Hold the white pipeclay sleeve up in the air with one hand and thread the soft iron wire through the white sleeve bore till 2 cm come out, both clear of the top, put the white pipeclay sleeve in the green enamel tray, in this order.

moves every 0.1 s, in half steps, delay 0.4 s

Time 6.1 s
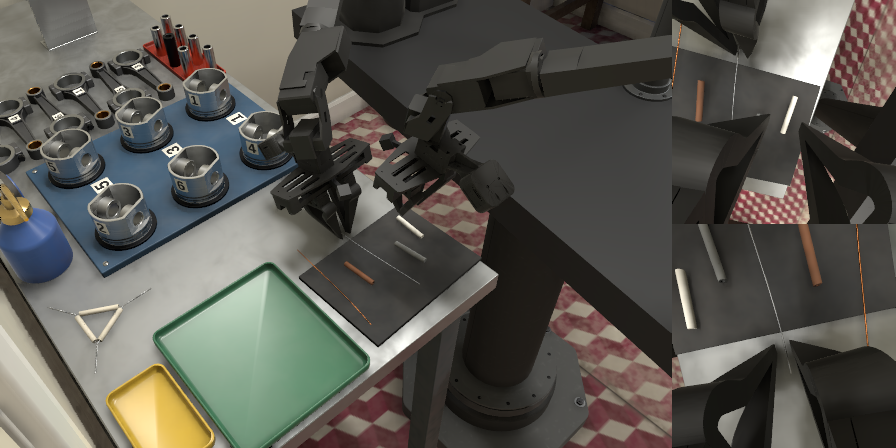C546 R499663401520596480429500429014 L523651399489599513579500562029

R485424513491504500500 L501514513503506501491
R470404536491514500500 L503530517504510500500
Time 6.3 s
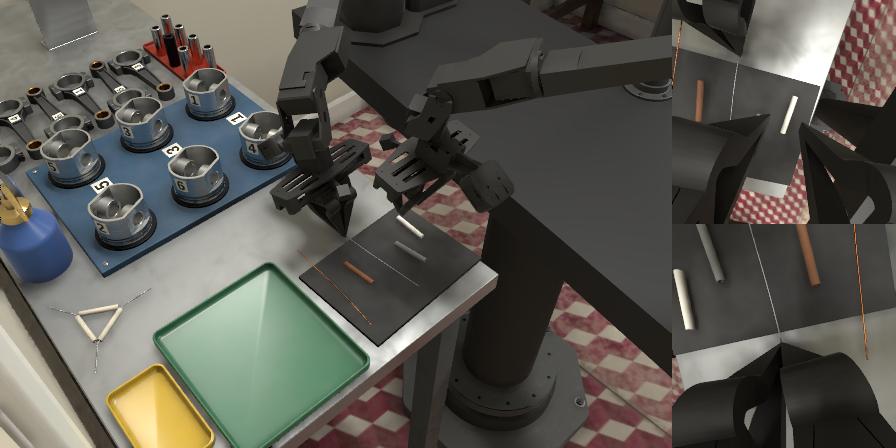C546 R499663401520596480429500429000 L523651399489599513579500562029

R455388551486526499500 L504540519504512500500
R446394567486538499500 L503540517504510500500
R445410582485544497500 L501532513503508501497
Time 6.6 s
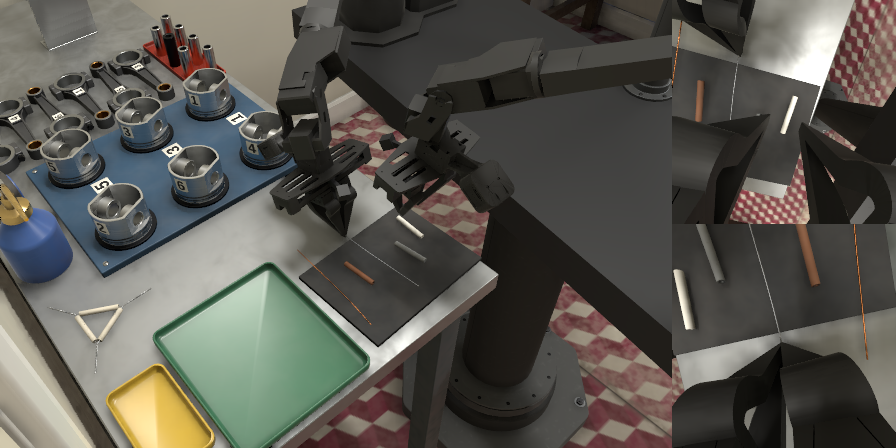C546 R499663401520596480429500429000 L523651399489599513579500562026

R451426592487538498500 L500520512
R460438599487530498500 L499510510
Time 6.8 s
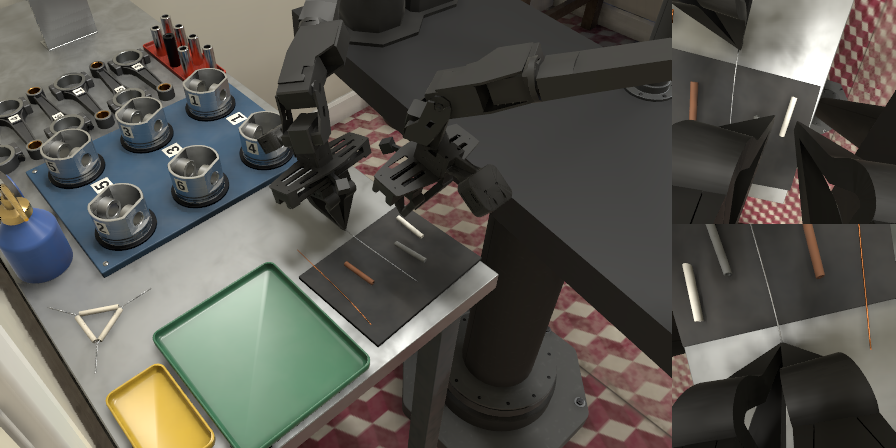C546 R499661404520596480428501430000 L523653400490599514580500560020

R466450593 L500502509
R472458580 L500498509
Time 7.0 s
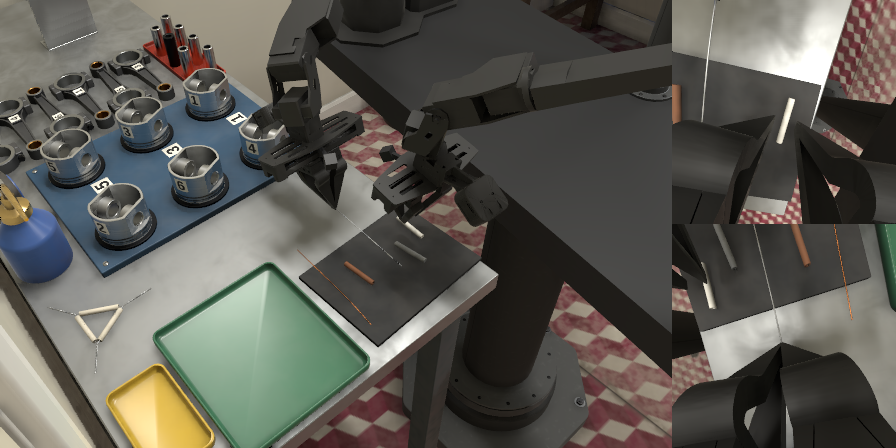C546 R495655409519596477422500437000 L523657401491599515582498558020

R479464560
R486468540
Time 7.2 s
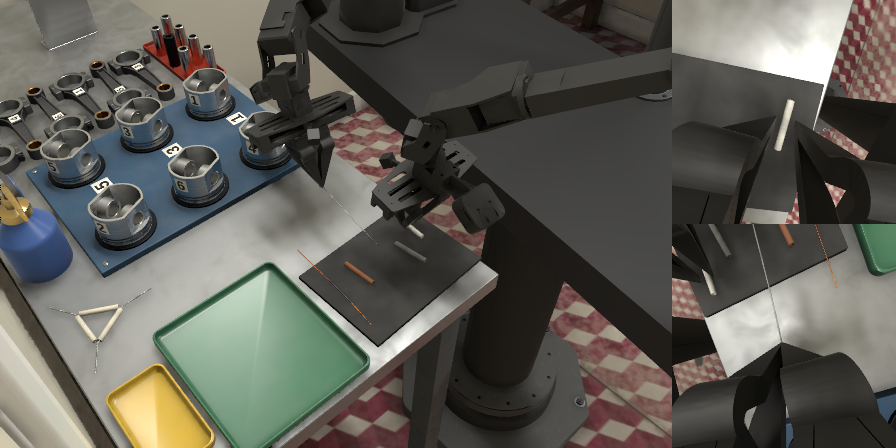C546 R491651416517595473416500446000 L523660401492599515582498557017

R491470521
hold
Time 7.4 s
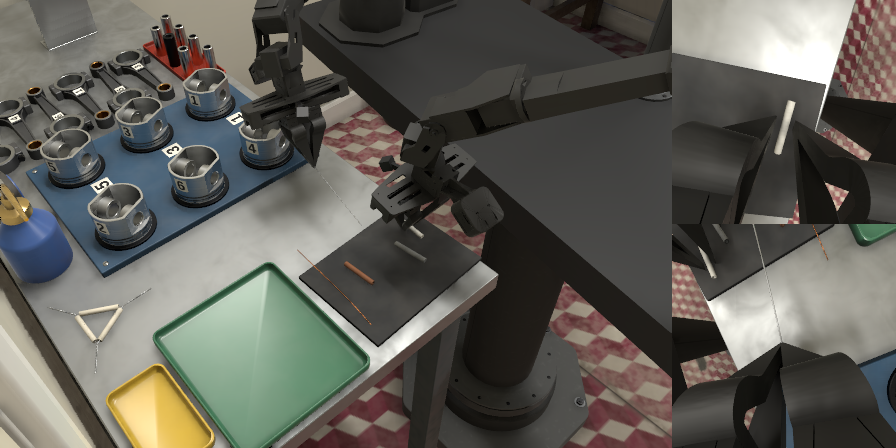C546 R488649425516595471413500451000 L523661401492599515582498557017

hold
hold
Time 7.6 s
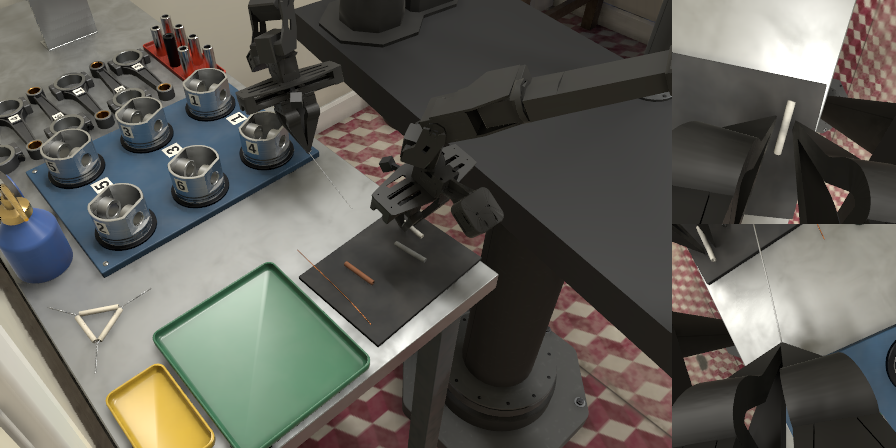C546 R487648431515594471412500453000 L523661401492599515582498557017

R495470496 L499486507502502503500
L498480508502502503483
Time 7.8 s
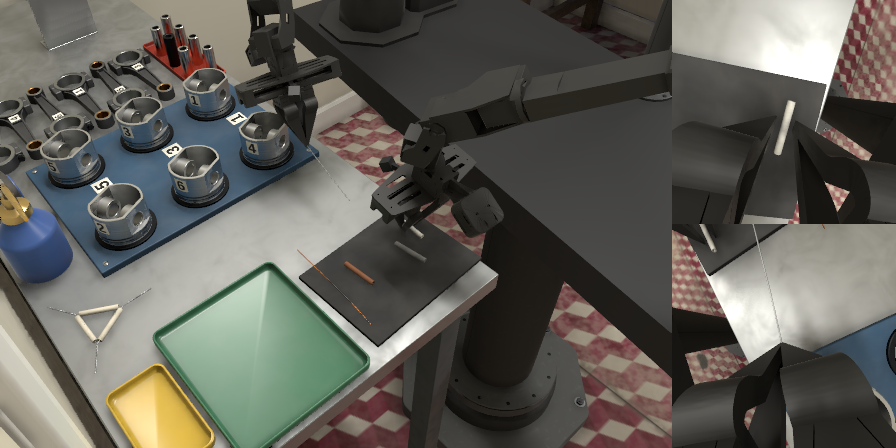C546 R486648433516594471412500453000 L523661401492599515582498557017

L498478508
hold
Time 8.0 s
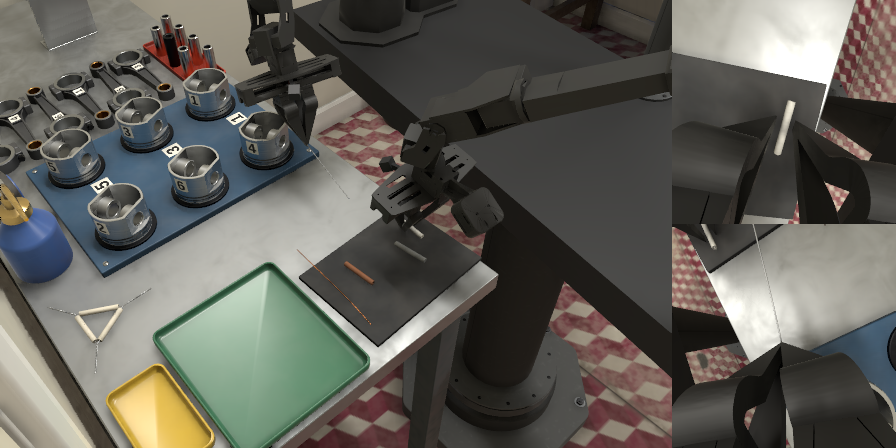C546 R486648434516594471412500453000 L523661401492599515582498557017

hold
hold
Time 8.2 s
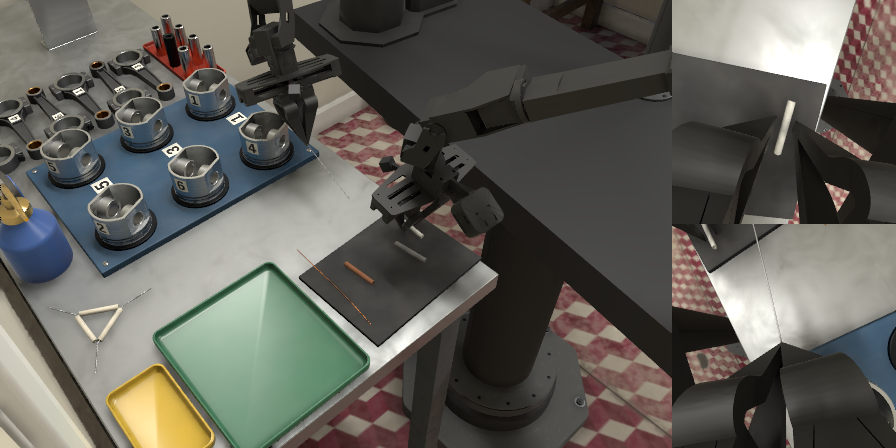C546 R486648434516594471412500453000 L523661401492599515582498557016

hold
L493456504500502509500
L489434497497504515500
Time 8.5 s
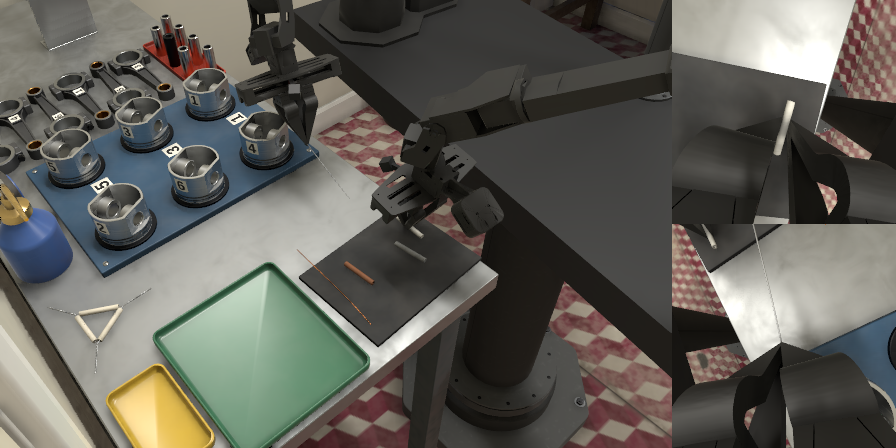C546 R486648434516594471412500453000 L523661401492599515582498557006

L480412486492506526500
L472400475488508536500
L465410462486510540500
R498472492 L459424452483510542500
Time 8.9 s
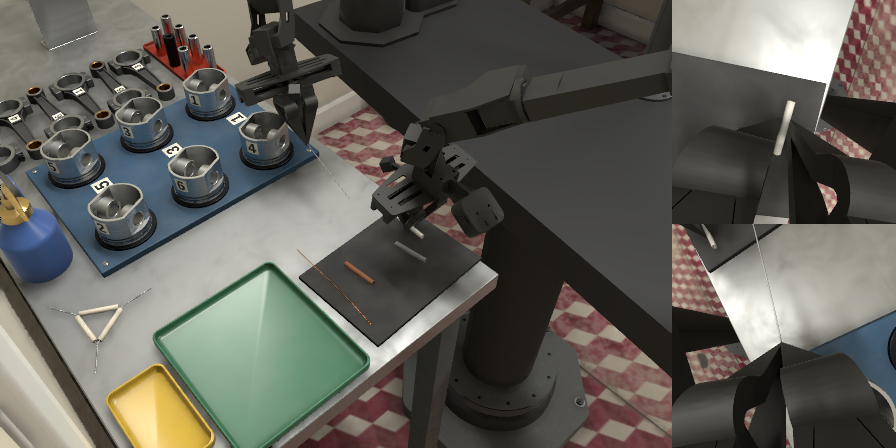C546 R486648434516594471412500453000 L523661401492599515582498557006

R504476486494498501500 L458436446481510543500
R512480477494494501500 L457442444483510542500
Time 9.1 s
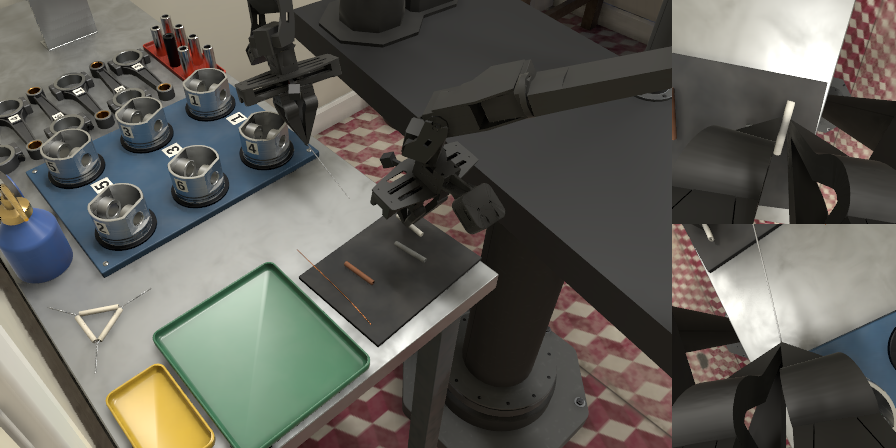C546 R486648434516594471412500453000 L522658399489599513583502555006

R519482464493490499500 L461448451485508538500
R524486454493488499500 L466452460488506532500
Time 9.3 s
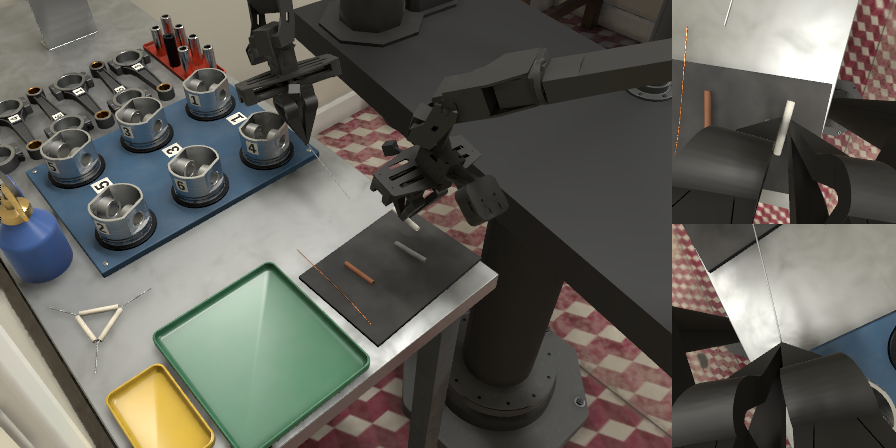C546 R486648434516594471412500453000 L520653397480598509584512553007

R522488453494490501500 L475456473
R517486458 L483462487497502515500
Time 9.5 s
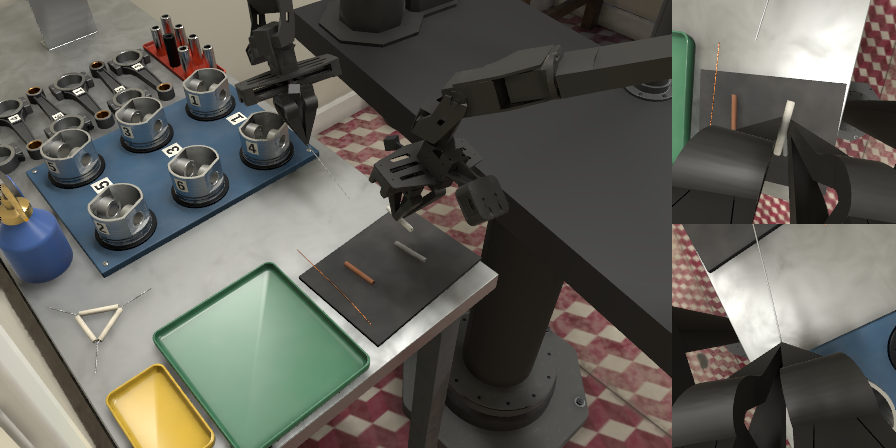C546 R486648434516594471412500453000 L518650393471596504584523549006

R512484465 L488468495
R510482473 L491474500502500508500
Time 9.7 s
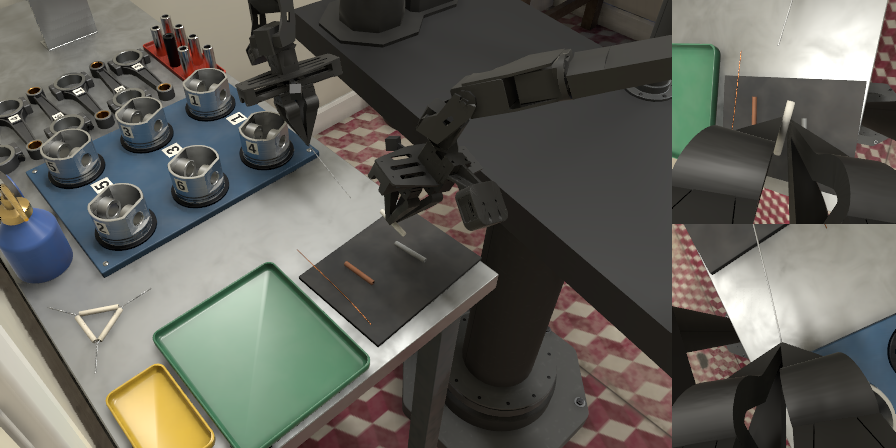C546 R487648433516594471413500451000 L515648389463593500583533545006

L492476502
R503482485
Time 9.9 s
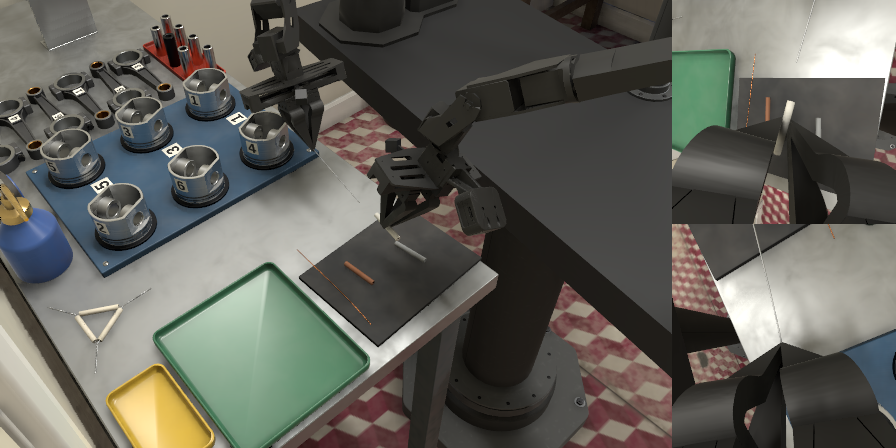C546 R489648430517594471414500449000 L513647387458591498582539543006

hold
hold
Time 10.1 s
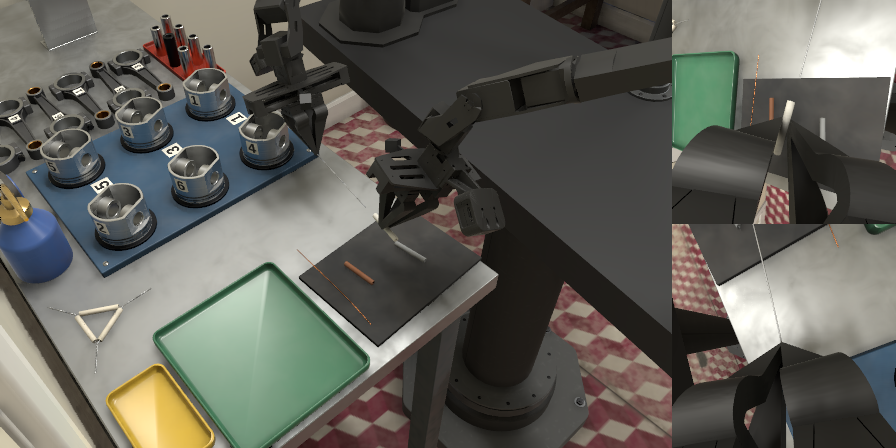C546 R490649428518594471415500448000 L513647386457590497581540542006

R502480483
R503478477
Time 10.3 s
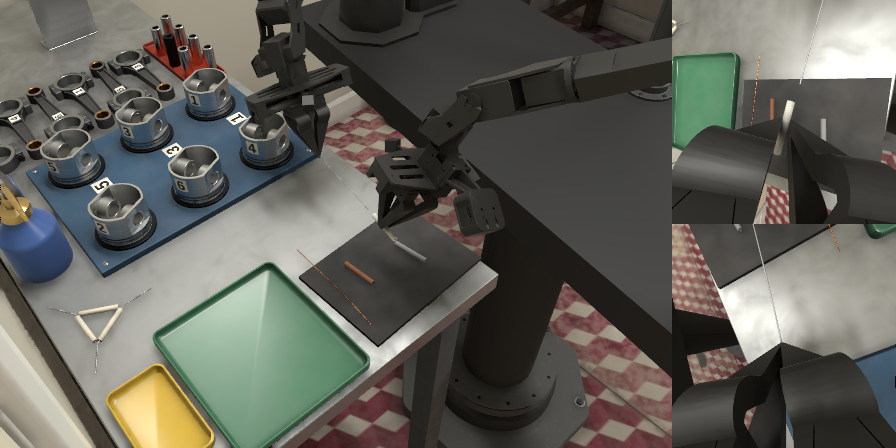C546 R491649427517594471415500448000 L513647386456590498581541542006

R504476475
R507476475
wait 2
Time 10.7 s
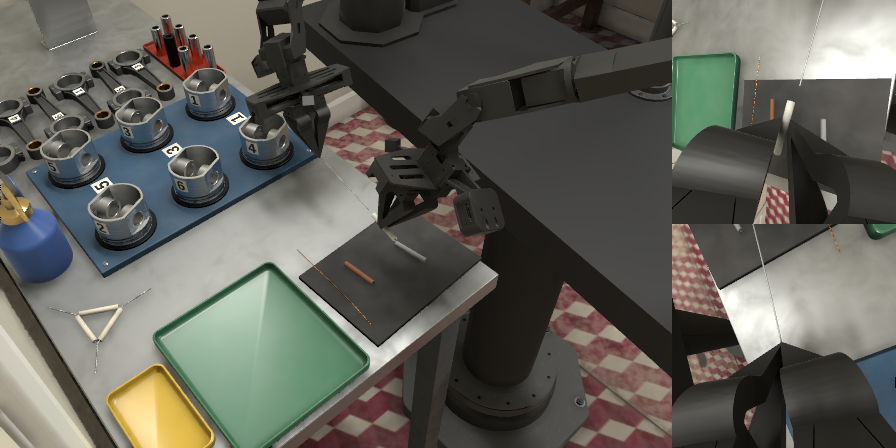C546 R491649427517594471415500448000 L513647386456590498581541542006

hold
hold
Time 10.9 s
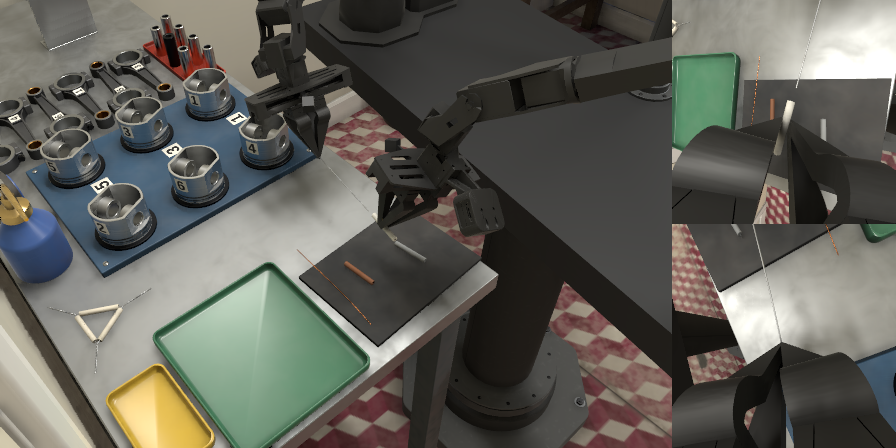C546 R491648426517594471415500448000 L513647386456590498581541542006

R502482483
R504482479
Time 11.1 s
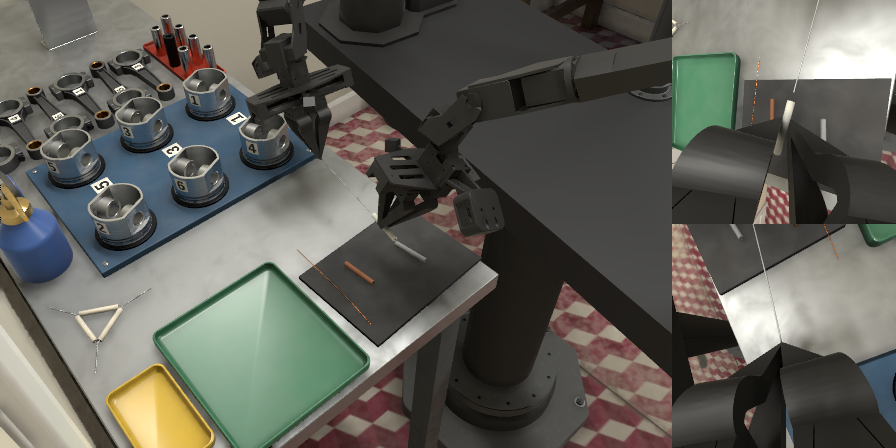C546 R491648425517594471415500448000 L513647386456590498581541542006

R508482474
R511482475
R510482478
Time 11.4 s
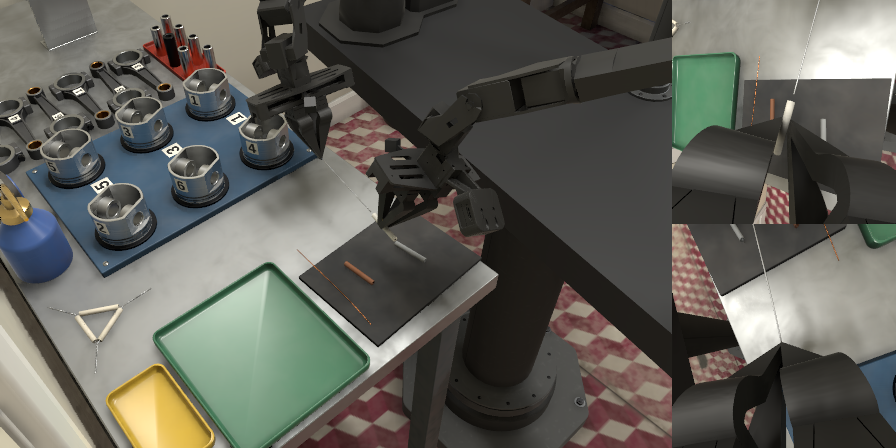C546 R491648425517594471415500448000 L513647386456590498581541542006

hold
hold
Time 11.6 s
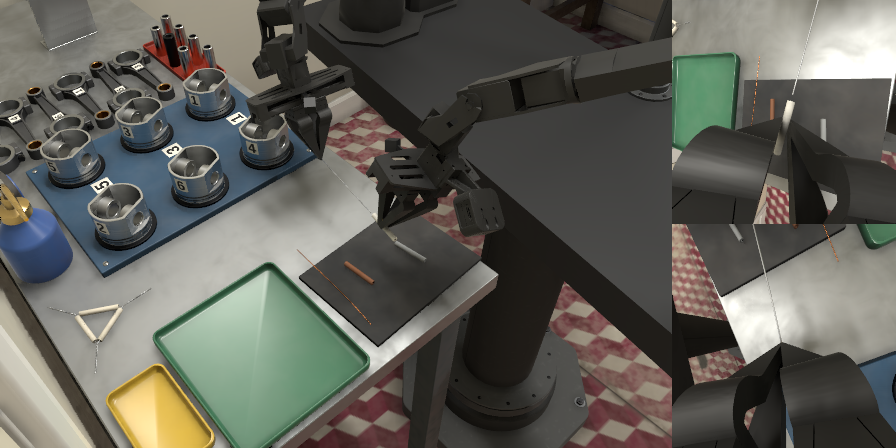C546 R491648425517594471415500448000 L513647386456590498581541542006

R499482487
hold
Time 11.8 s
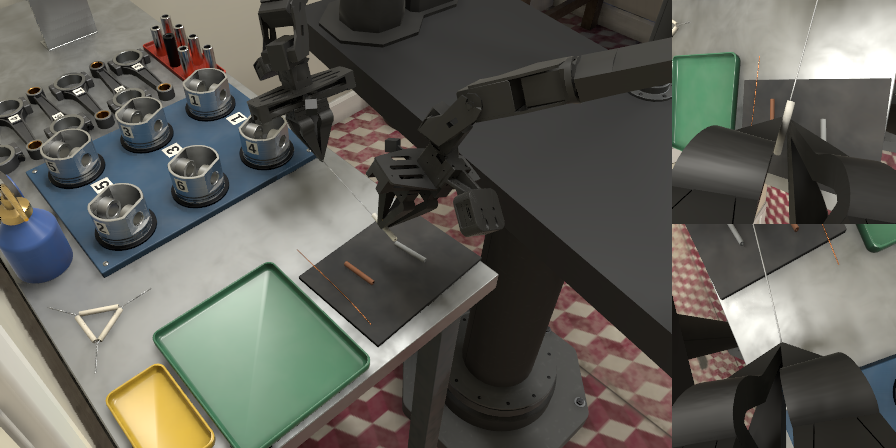C546 R492648424517594471415500448000 L513647386456590498581541542006

hold
R502480483
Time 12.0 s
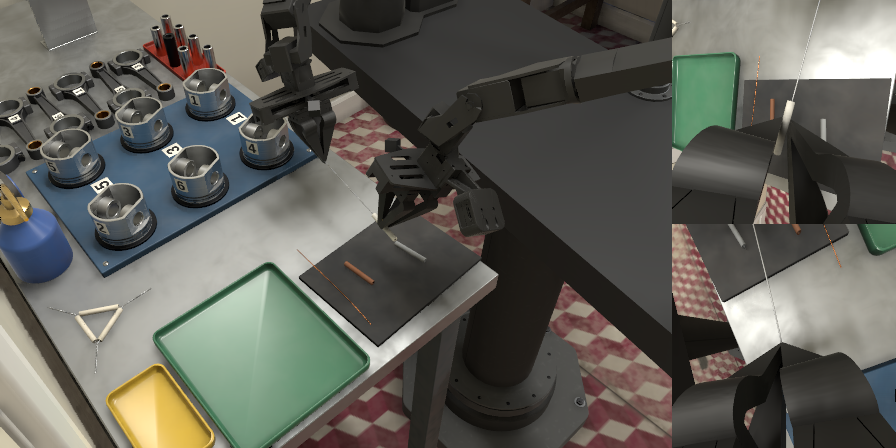C546 R493648423518594471415500448000 L513647386456590498581541542006

R504480479
R509478472497500502500
R515478466
R519478457499500503500
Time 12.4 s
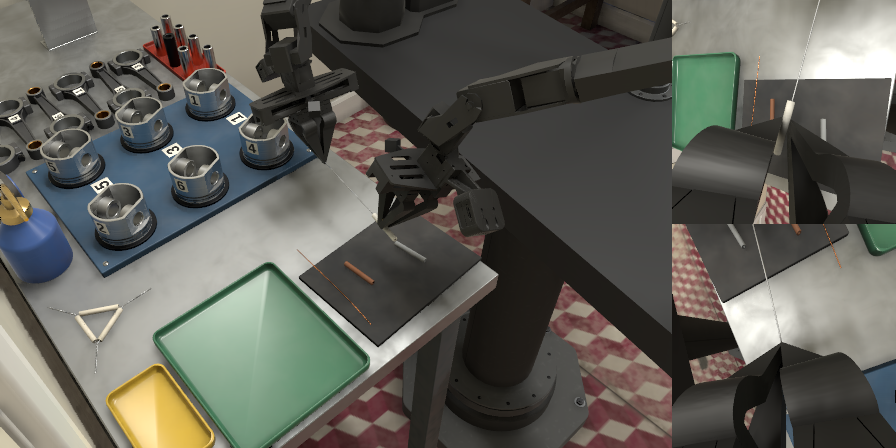C546 R493648423517594471415500448000 L513647386456590498581541542006

R523478452
R526478448498500504500
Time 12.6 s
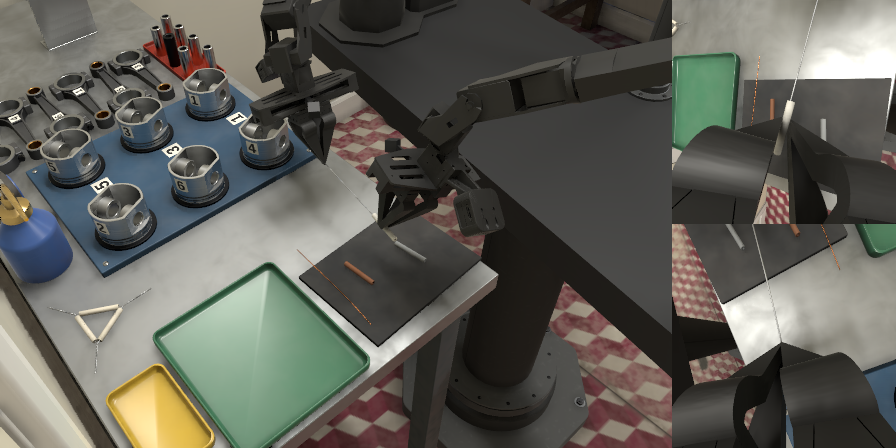C546 R493648422517594471415500448000 L513647386456590498581541542006

R528478447
R528478447
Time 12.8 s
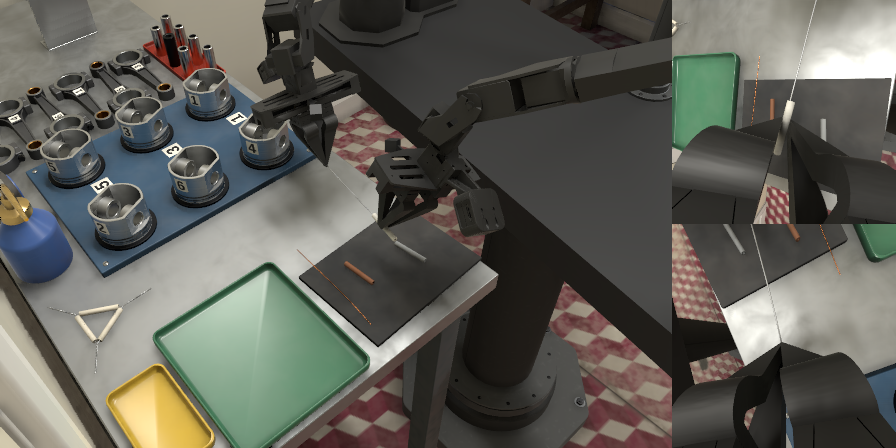C546 R494647420517594472415500448000 L513647386456590498581541542006

R526478448
R522480453
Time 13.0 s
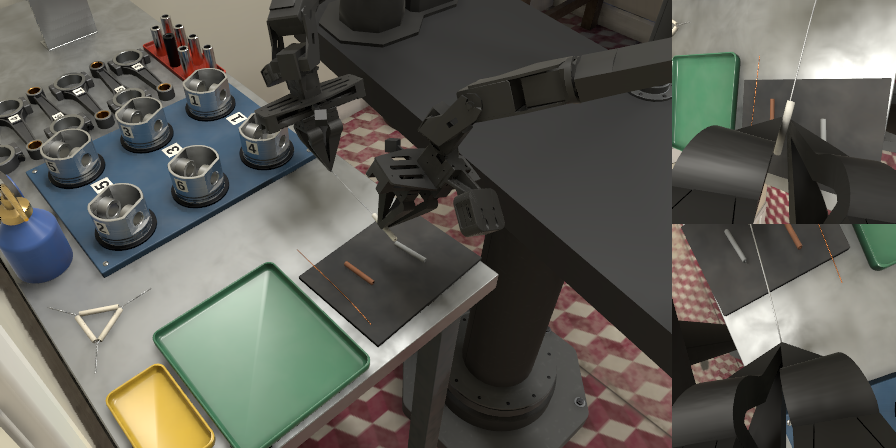C546 R495647417517595473414500448000 L513647386456590498581541542006

R518480460
R513480467
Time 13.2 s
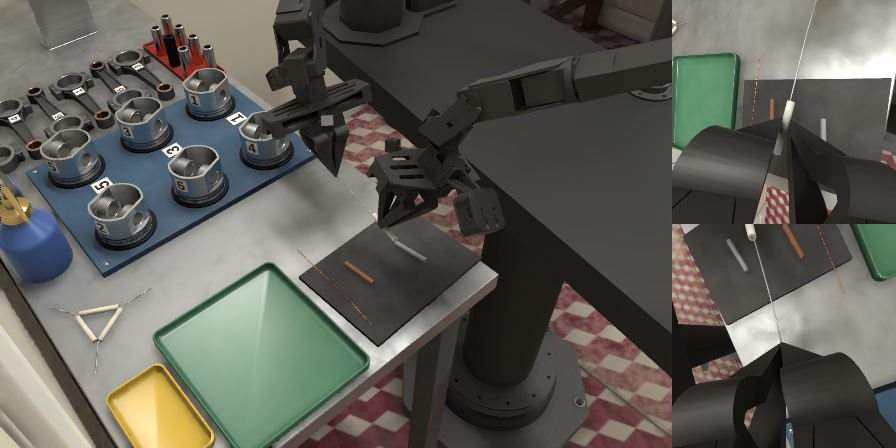C546 R497647414516595473414500448000 L513647386456590498581541542006

R510478473
hold
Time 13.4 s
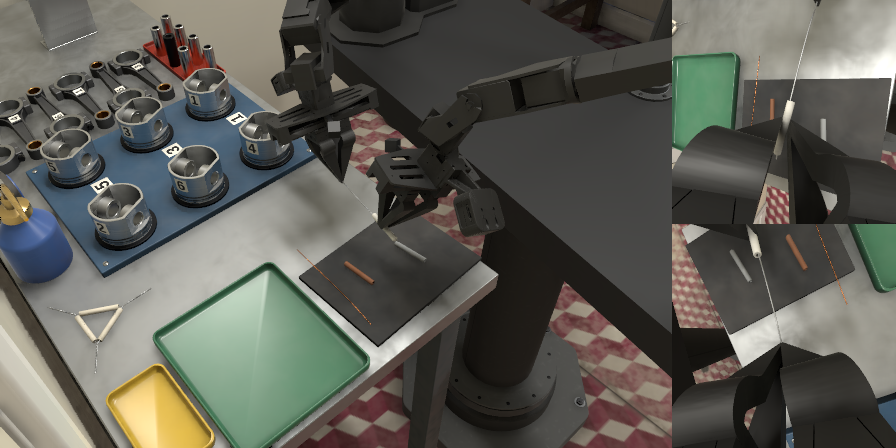C546 R499647411516595473415500448000 L513647386456590498581541542006

hold
hold
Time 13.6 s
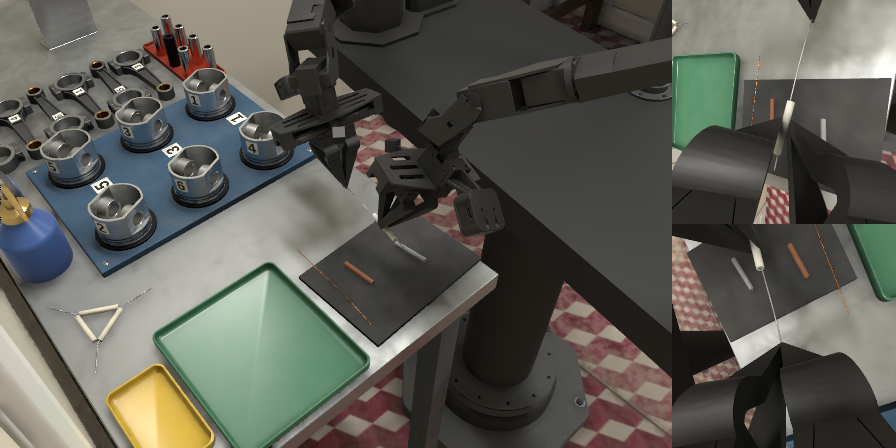C546 R500647408516595473415500448000 L513647386456590498581541542006

hold
R503480489496500500530
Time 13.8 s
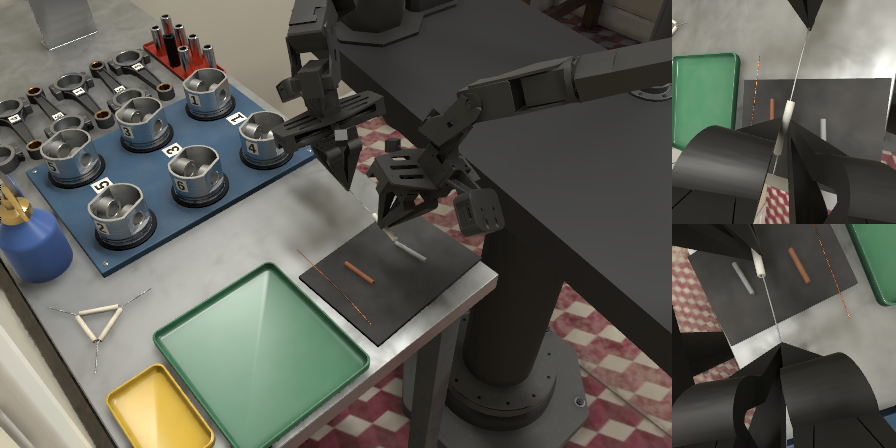C546 R501647407516595473415500448000 L513647386456590498581541542006

R502476492496500500520
R494450501
R483422514492502502513
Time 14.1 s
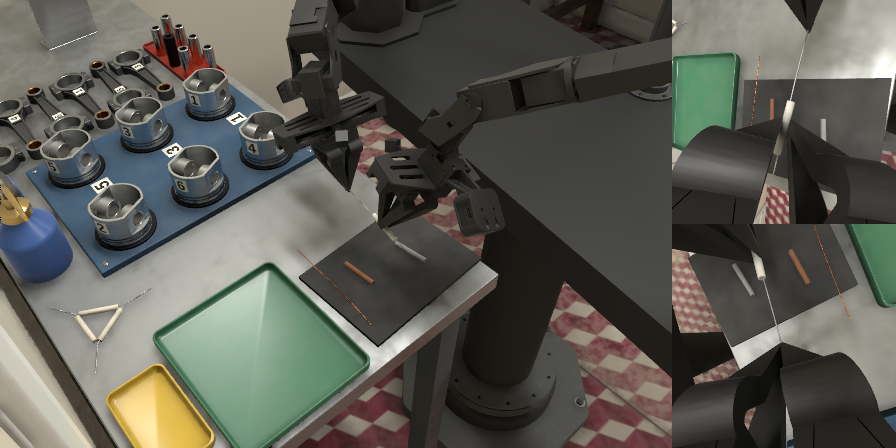C546 R501647407516595473415500448000 L513647386456590498581541542006

R472398532 L486480492502500503500
R461384550488502502521 L476484482503500501500
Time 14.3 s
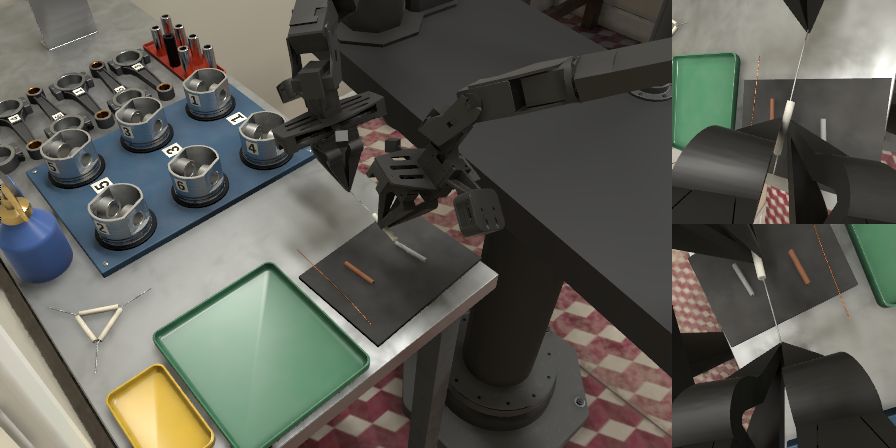C546 R501647407516595473415500448013 L513647386456590498581541542006

R451396567489502501500 L463484463503500498500
R448414578491502500509 L446486446504498495500
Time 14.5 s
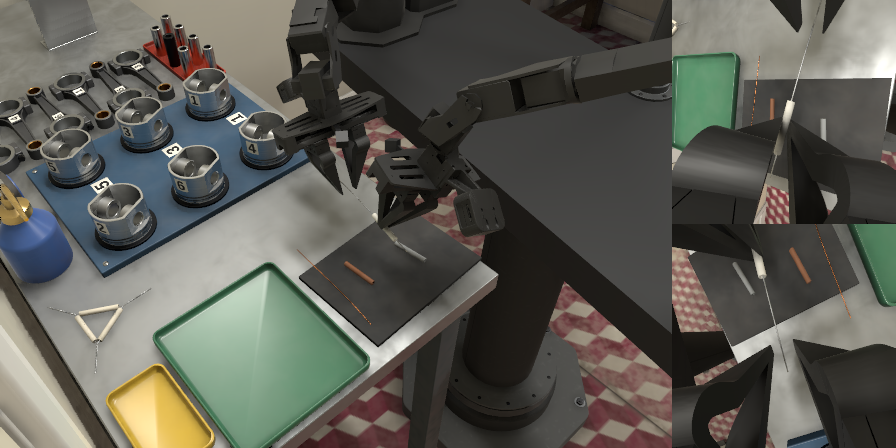C546 R501647408516595474415500448020 L513647386456590498581541542006

R445426586 L432486426505498493500
R446432591494502501500 L423486413507498489500
